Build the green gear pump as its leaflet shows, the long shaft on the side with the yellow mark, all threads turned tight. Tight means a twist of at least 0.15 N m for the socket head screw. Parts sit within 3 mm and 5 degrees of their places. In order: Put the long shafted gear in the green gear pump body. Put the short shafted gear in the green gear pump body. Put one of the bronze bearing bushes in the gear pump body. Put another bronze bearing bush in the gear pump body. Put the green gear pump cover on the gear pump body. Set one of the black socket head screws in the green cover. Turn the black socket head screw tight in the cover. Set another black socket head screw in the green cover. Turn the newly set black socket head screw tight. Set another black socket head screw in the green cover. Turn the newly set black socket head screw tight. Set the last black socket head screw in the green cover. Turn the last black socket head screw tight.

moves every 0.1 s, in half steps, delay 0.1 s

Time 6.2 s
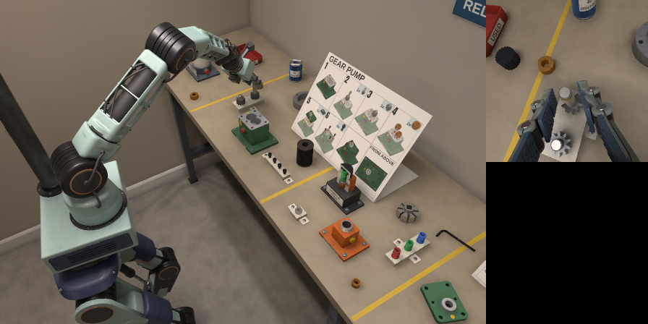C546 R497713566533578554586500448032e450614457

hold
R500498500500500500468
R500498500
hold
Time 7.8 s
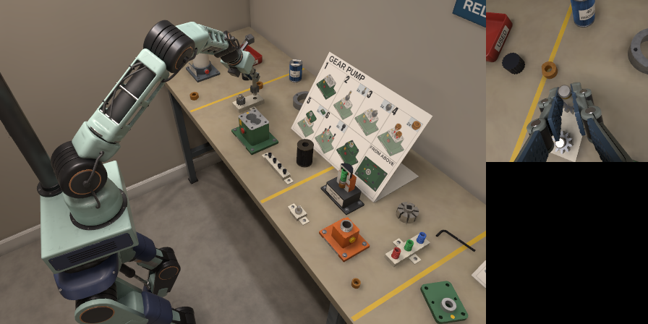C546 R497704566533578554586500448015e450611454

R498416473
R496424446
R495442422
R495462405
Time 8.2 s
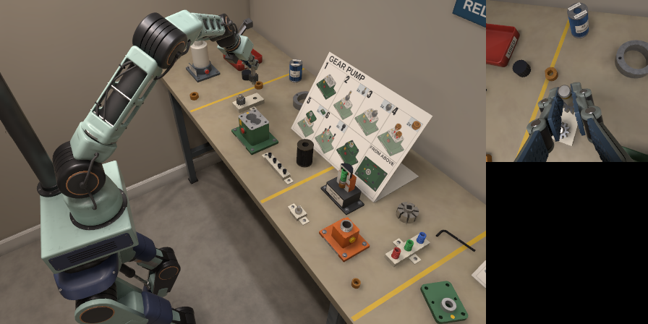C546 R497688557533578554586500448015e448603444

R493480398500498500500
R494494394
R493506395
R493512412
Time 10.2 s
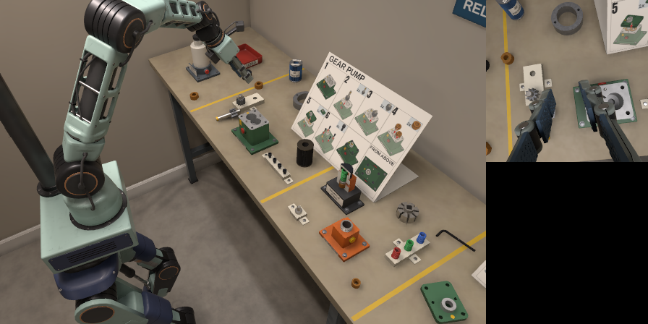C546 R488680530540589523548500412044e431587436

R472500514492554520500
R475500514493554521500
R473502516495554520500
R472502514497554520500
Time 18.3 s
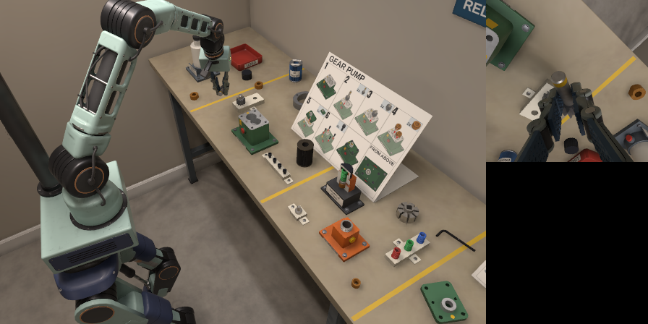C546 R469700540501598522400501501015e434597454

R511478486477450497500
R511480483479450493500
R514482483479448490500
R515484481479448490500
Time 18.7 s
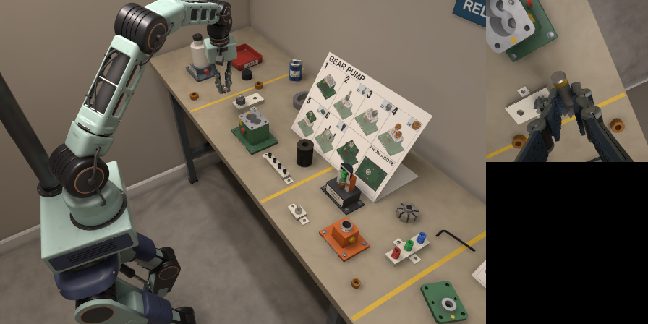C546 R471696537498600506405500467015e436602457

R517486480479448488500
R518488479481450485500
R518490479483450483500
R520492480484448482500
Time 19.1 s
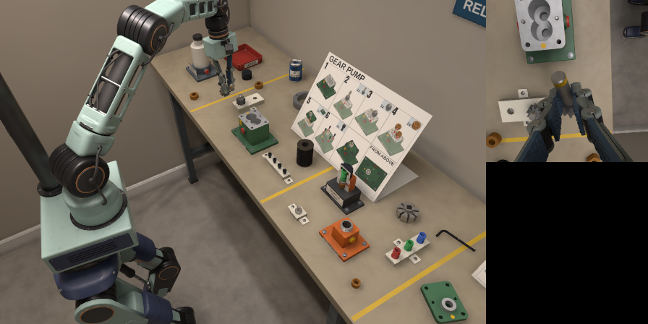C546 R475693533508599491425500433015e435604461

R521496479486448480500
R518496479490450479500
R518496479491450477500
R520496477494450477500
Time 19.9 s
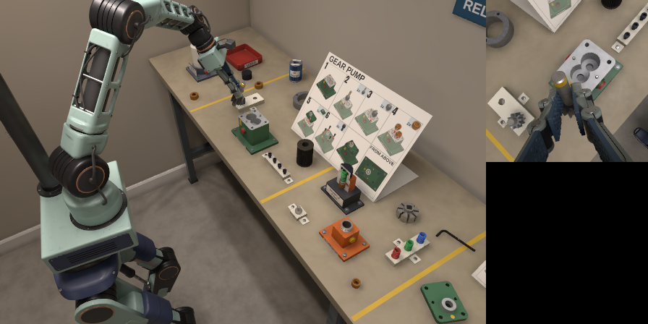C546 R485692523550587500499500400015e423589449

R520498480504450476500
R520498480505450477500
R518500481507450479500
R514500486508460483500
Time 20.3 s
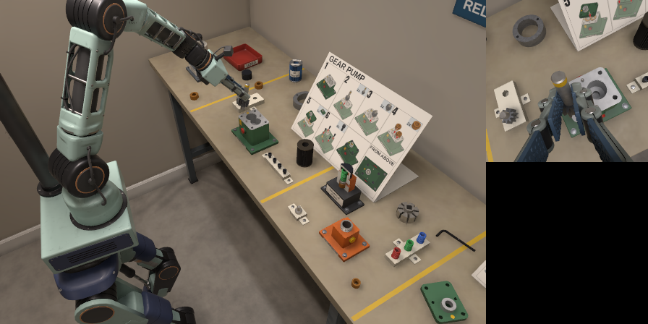C546 R490692519560576524538500407015e417583440

R508502489508470489500
R507504490506474489500e512494476
R510504487504474490500e534500466
R510506490507472490500e550504454
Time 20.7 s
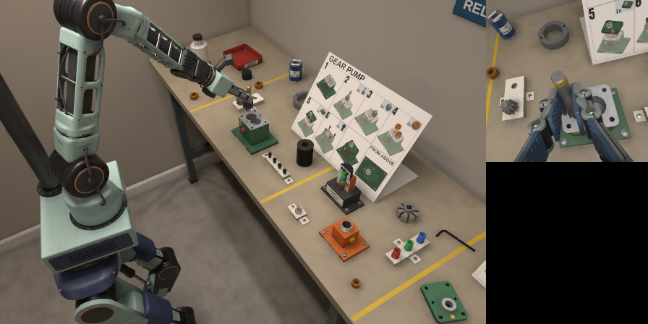C546 R491693516559569542558500419015e420581434

R508508491510470490500
R506508497508476491500
R501514501504486496500
R499514501501494499500
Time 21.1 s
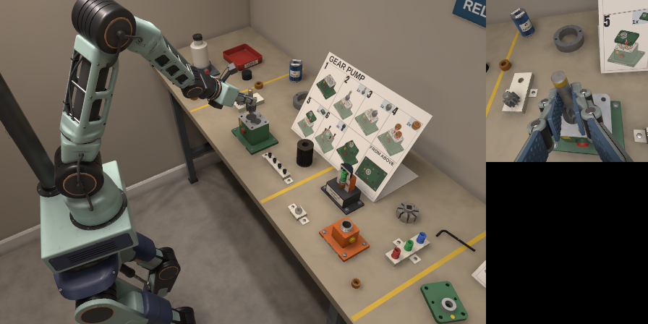C546 R493695514554563556572500430015e429583426

R499506501501498499500
hold
hold
R500498500500504500500
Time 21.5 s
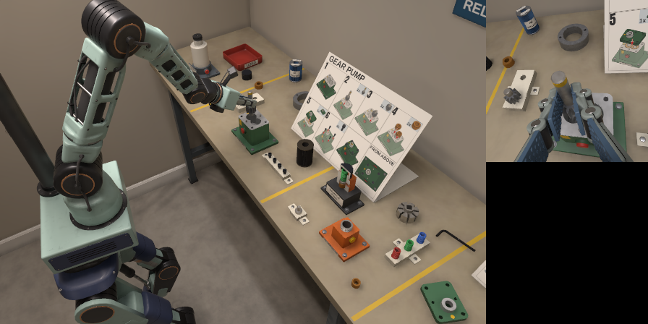C546 R493697515553562558574500432015e432585426

R501500501500510500500
R499502504501520499500
R497502506501526499500
R496504504499530499500
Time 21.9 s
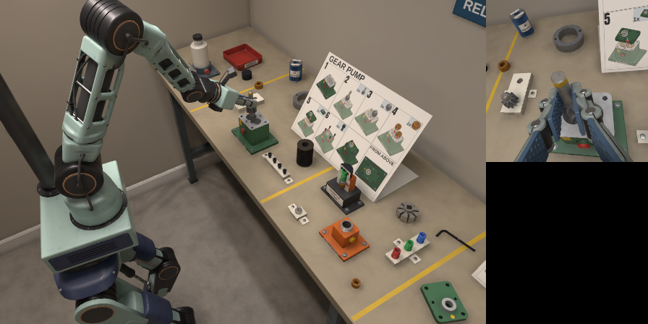C546 R493698515559561552566501425015e429585432

R496506504500528500500
R496512501500520500500
R497516500500510500500
R500518500500504500500
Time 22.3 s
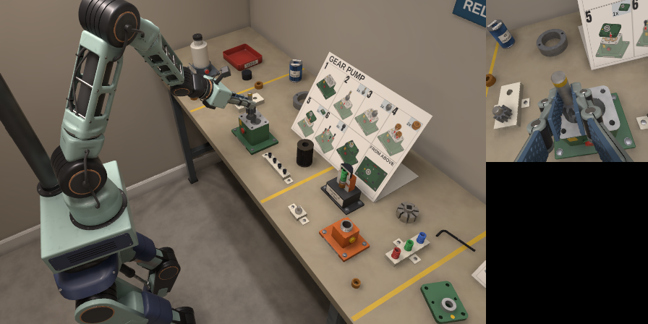C546 R492700516568561541552500414015e428586439

R499518501e520512505
hold
R499502499
hold
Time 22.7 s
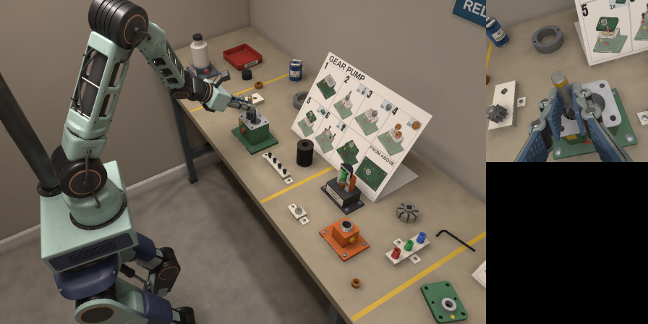C546 R492703516568561540551500414015e431588440

hold
R500502500501502499500
R500506500
R500512500
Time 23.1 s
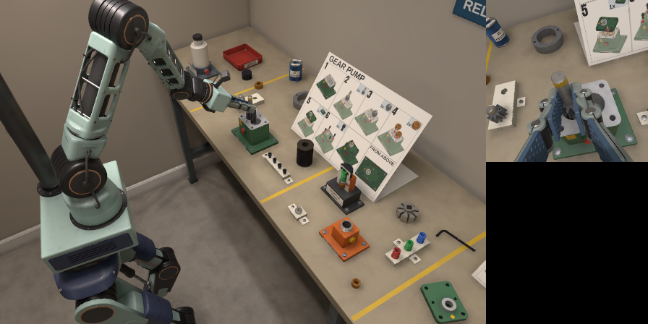C546 R492703516568561540550500414015e431588440

R500516500
R500520500
R501520499
R499518499
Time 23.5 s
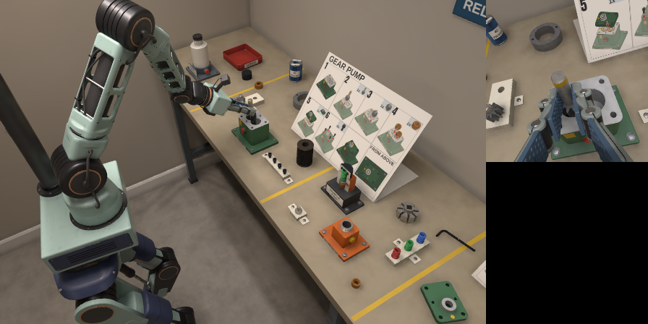C546 R492707516569561540550500413015e434591442

R499514499
R500506500499502499500
hold
R500500500500500500500
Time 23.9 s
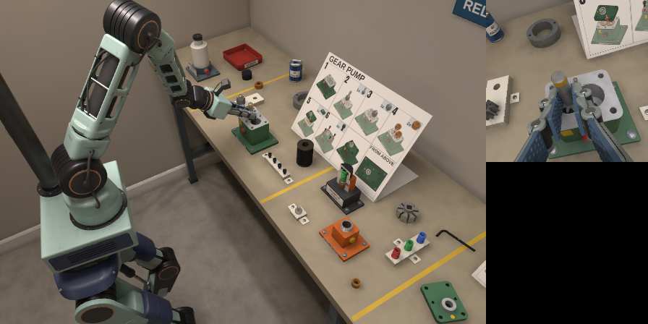C546 R492710516569561539550500413015e436593443

hold
hold
R500500500500500500510
R500500500500500500507
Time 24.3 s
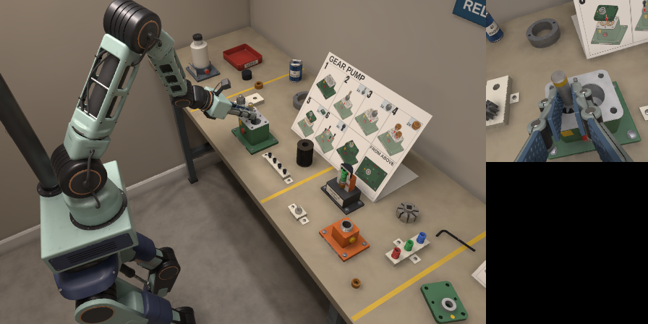C546 R492710516569561539550500413015e436593443

R499500499
hold
hold
hold
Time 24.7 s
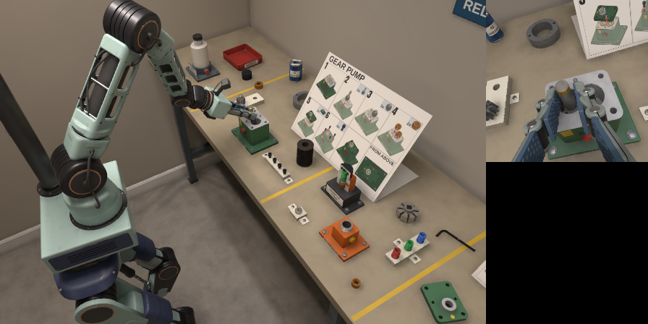C546 R492710516569561539550500413022e436593443

hold
R500490500
R500476500
R500460500
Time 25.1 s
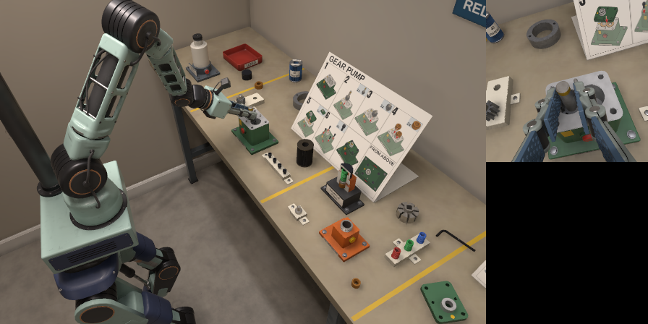C546 R492708516569561539550500413022e434591442

R500452500
R499448504500496500500
R499450513499492501510
R495460537497484506500
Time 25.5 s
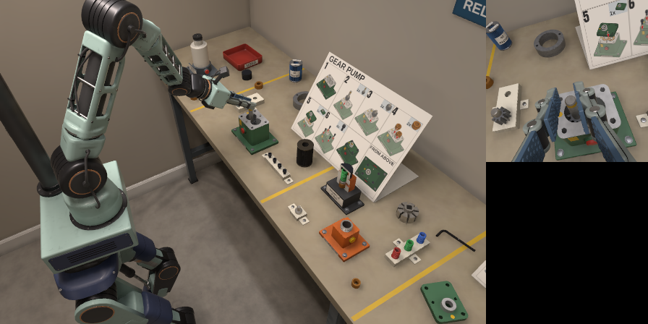C546 R492698517568561541551500414022e428586438

R488470561494474509500
R485482575494470509500
R484490582493470507500
R485498578493472507500
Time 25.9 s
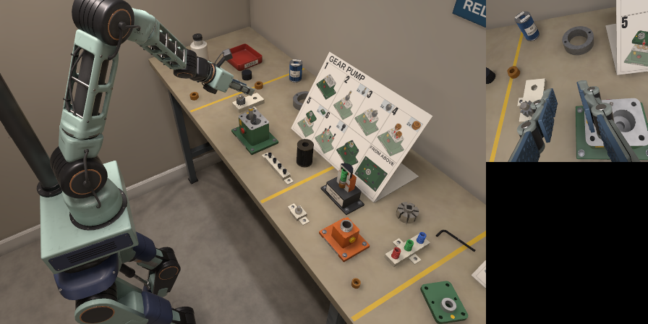C546 R489692532554567550568500427032e425585439

R485500569494474506500
R488504564496474504500e513518527
R488512564494474506500e550530512
R490522565493474504500e583546498
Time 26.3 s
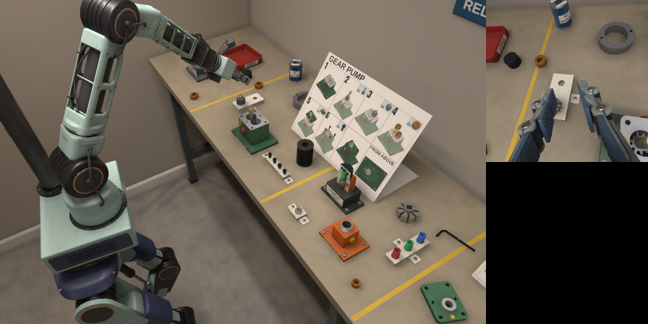C546 R486693545542571556580500440032e426588444

R491538558493470504500e598560497
R491556550492468506500
R493562535493470504500
R496560518494474503500
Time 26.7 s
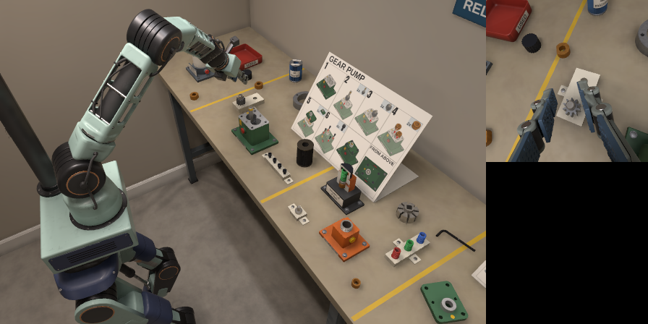C546 R484703557527577558591500458032e446601444

R496546507496482501500
R499532501
R499518499
hold
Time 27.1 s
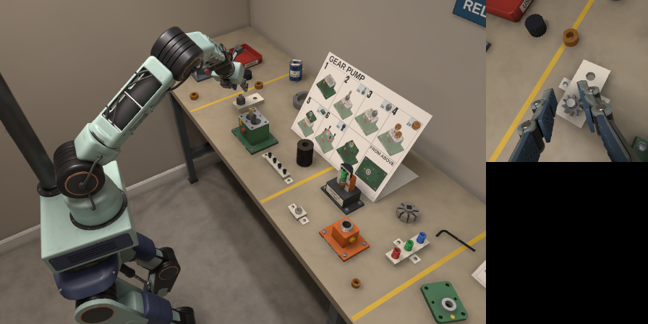C546 R484712559520579558595500468032e456611444

hold
hold
R500508500
R501514499
R501522499
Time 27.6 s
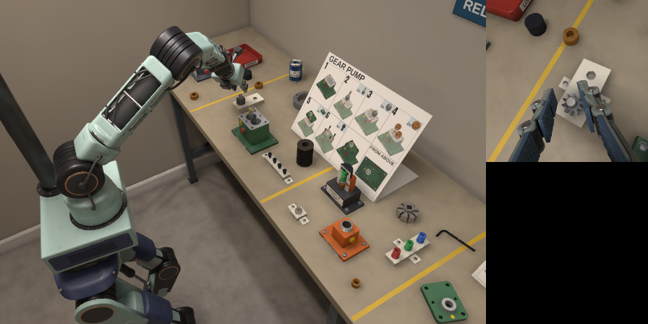C546 R484713559520579558595500467032e456611445

R499528499
R499526499
R500518500
R500508500
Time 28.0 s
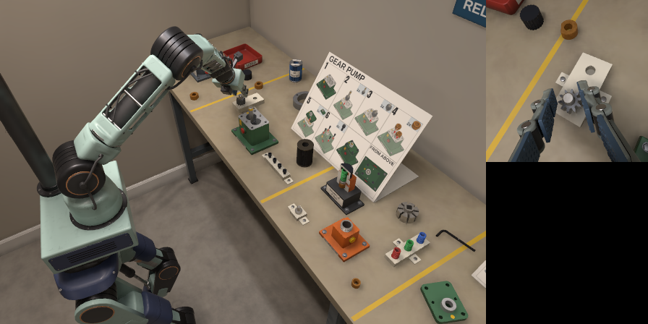C546 R484719558520579558595500468032e455613448

hold
hold
R500500500500500500468
hold
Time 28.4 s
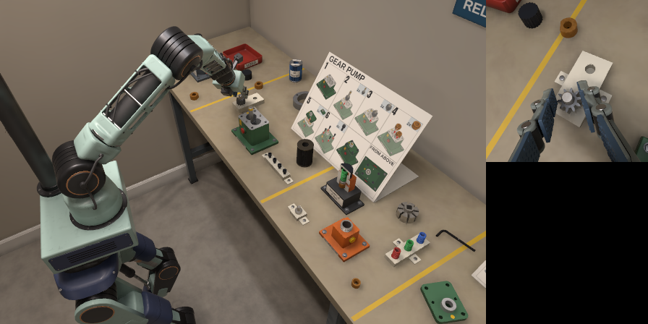C546 R484720558520579558595500468032e455613448

hold
hold
hold
hold
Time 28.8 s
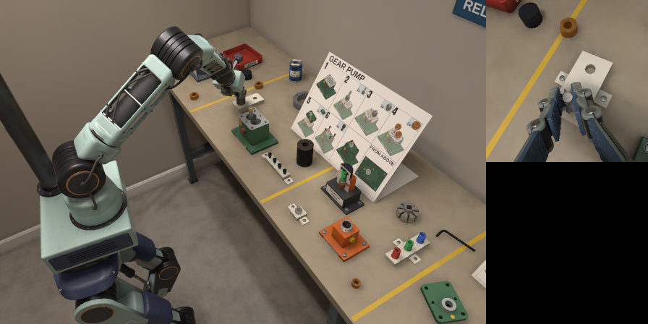C546 R484720558520579558595500468015e455613448

hold
hold
R501490499
R501480499
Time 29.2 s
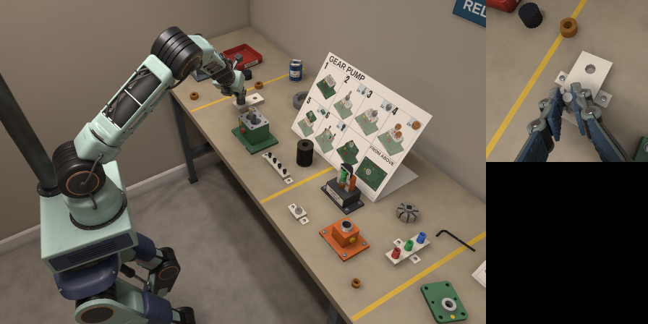C546 R484720558520579558595500468014e455613448

R500472500
R500464500
R500448500
R500432500
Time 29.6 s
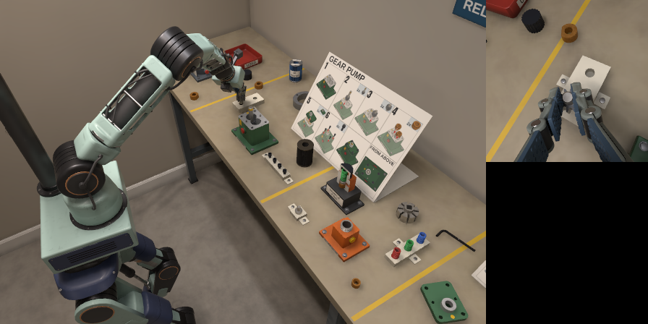C546 R484714558520579558595500467014e456611445

R500422500
R499422501
R499440501
R500464500
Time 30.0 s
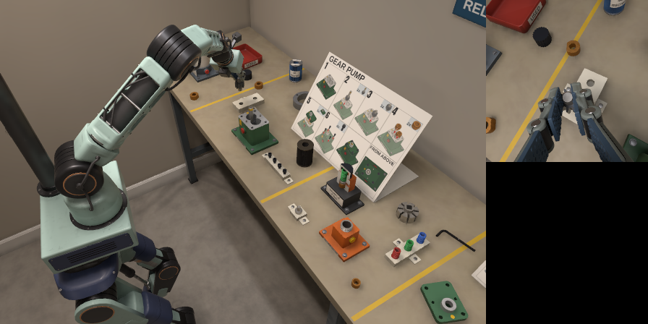C546 R484696558520579558595500467014e455607438

R501484501
hold
hold
hold
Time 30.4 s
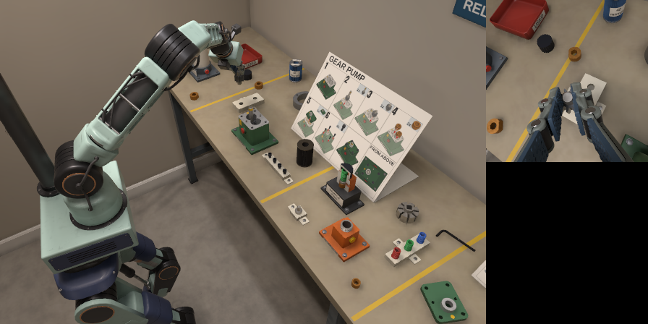C546 R484693558520579558595500467014e455606437

R501496493504502499500
R505490486510506496500
R510486479517512491500
R510486473520514491500
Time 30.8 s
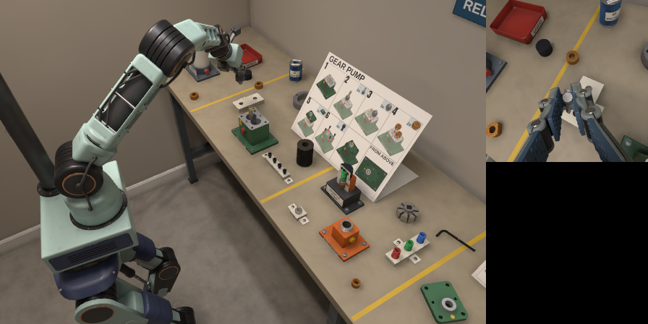C546 R485692557524575562593500464014e453603436

R497498472514510494500e393436538
R498494479508508497500e393454552
R508484486510510496500e407468546
R511484486510508493500e431482533
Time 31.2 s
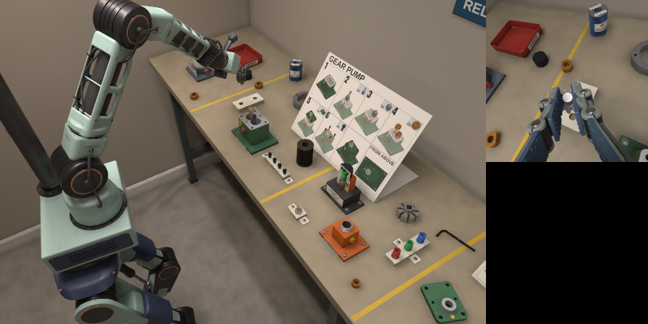C546 R485690552531566568591501458014e428589445

R518486481510508493500e440488530
R507488487508508494500
R511484477510506496500
R518474453513502493500
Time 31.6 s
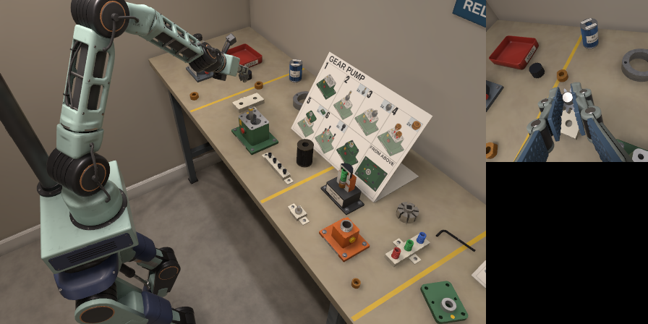C546 R487687548538559571588500453014e417587449

R523470436511496494500
R519476438501486499500
R516484446490478504500
R514488455486474506500
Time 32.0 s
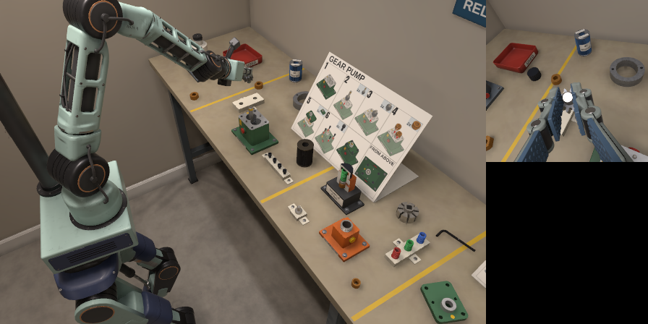C546 R491681535532557576592500461014e420583439

R514492457483474506500e514500480
R511496457483474506500e507504498
R511500457480472506500
R515502453480470503500
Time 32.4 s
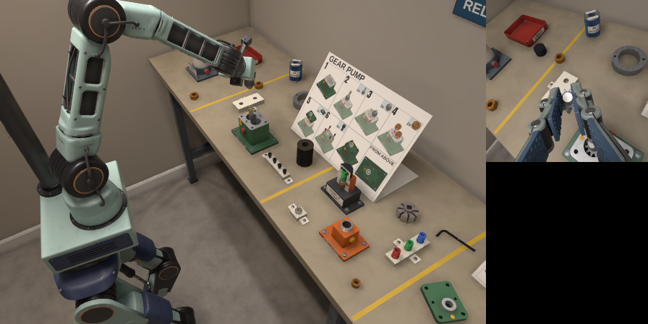C546 R494680526516566573598500479014e422583436

R518504447479470502500
R518508442480470500500
R519510435486472500500
R516524446492478500500
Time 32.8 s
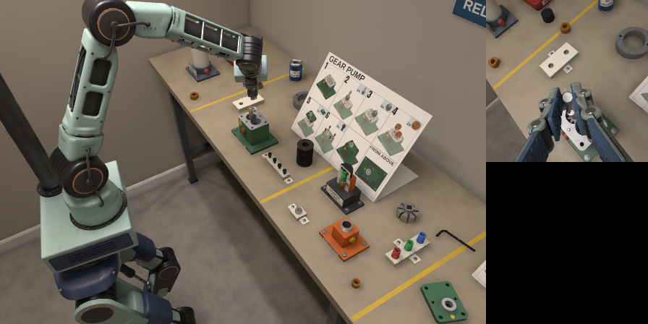C546 R497682514499577563600500501014e427585437

R510544470
R501562493
R500566500
R500556500
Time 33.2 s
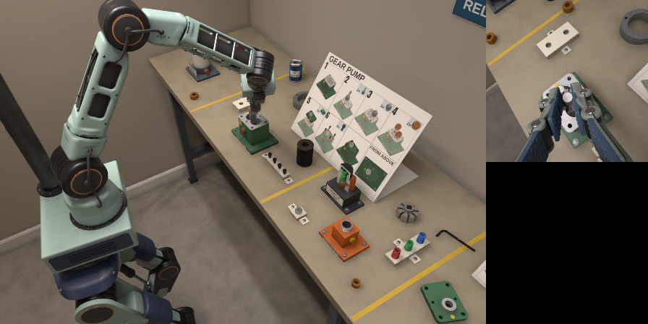C546 R499692509495579561600500508014e433589438

R500542500
R500524500
hold
hold
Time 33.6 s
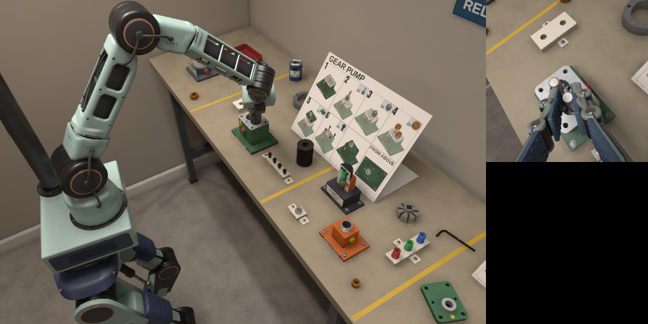C546 R499701509495579561600500508014e437592440

hold
hold
R497506500500498497500
R494514500499496496500
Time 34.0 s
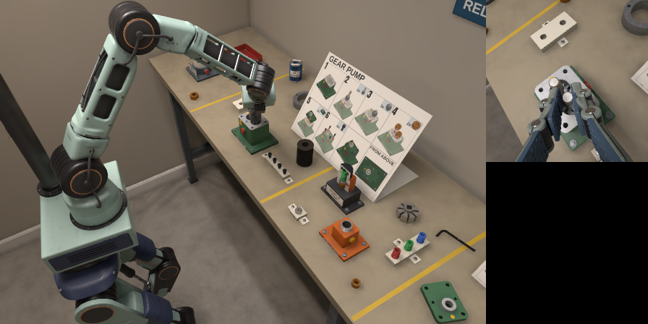C546 R499701509495579561600500508014e437592440

R494520500
R499520501
R501524499
R501526499
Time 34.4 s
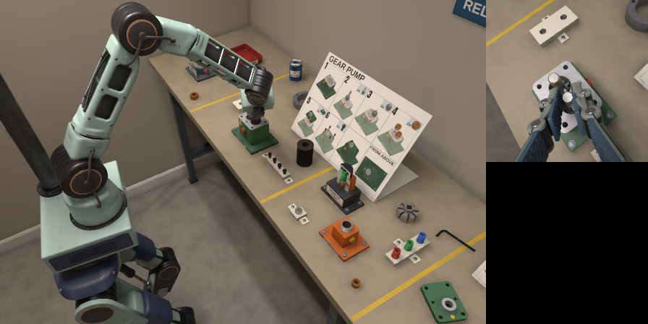C546 R498706509495579561599499510014e439594441

R500522500
R500518500
hold
R501502499
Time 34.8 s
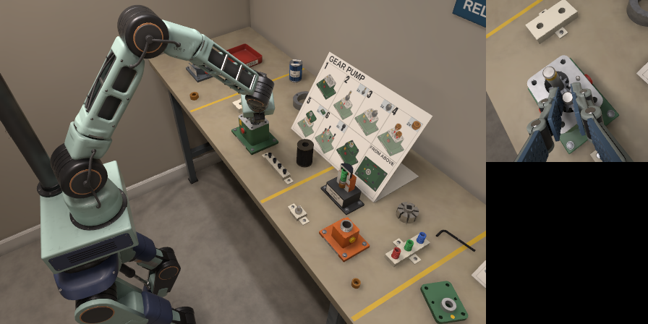C546 R498710509495579561599499510014e441596442

hold
hold
R500498500500504500500
R499498499500510500500
R499498499500514500500
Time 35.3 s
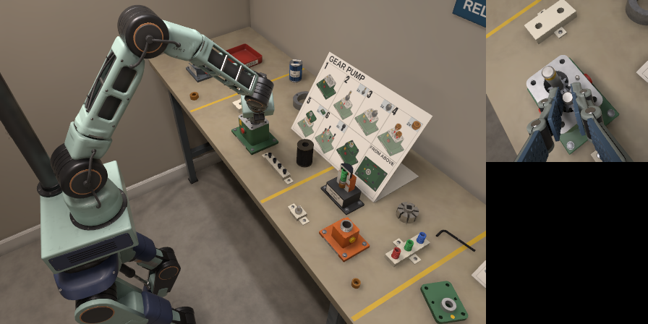C546 R498710509497579561600498506014e440595442

R499500499500516500500
R499500499500514500500
R500498500500512500500
hold
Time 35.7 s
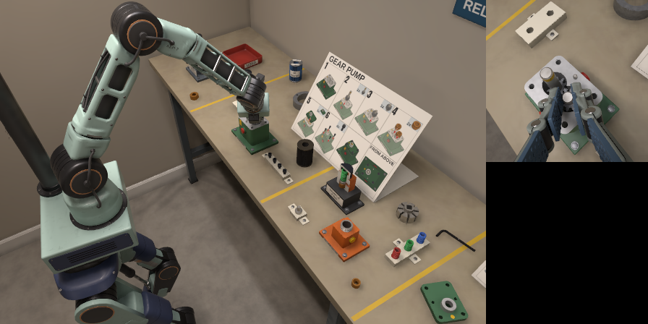C546 R498710509503579561600498497014e438593441

hold
R500500500500500500510
R500500500500500500507
hold
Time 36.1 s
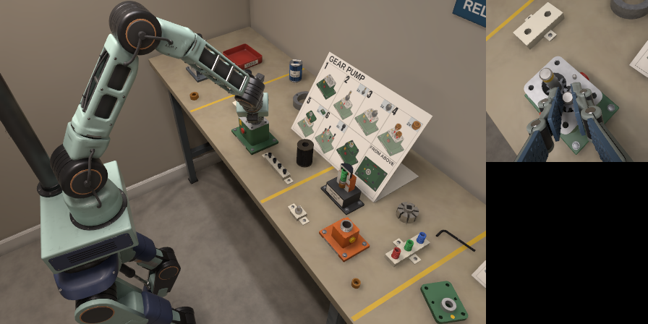C546 R498710509504579561600498495022e437593441

hold
hold
hold
hold
hold
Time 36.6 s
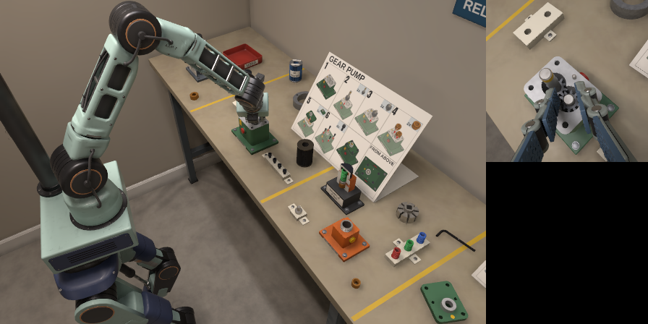C546 R498710509504579561600499495024e437593441

hold
hold
R500488500
R500474500
R500456500
